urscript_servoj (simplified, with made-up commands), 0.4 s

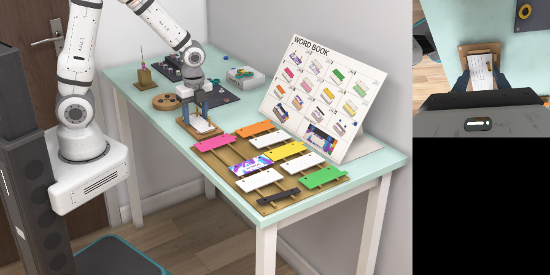R joints 34 11 131 0 38 73, 366 -206 25, 0 0 -100, 96 -29 0, 56. Torso joints 405. Base. Camera -641 -1230 810, 61 60 -51, 68 -73 -4
servoj([0.5934, 0.1860, 2.2897, 0.0049, 0.6693, 1.2723])
rq_move(124)
set_torso([0.405])
set_base([0.000, 0.000, 0.0000])

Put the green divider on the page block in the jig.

servoj([0.5933, 0.1750, 2.2864, 0.0047, 0.6823, 1.2727])
rq_move(117)
set_base([0.000, 0.000, 0.0003])
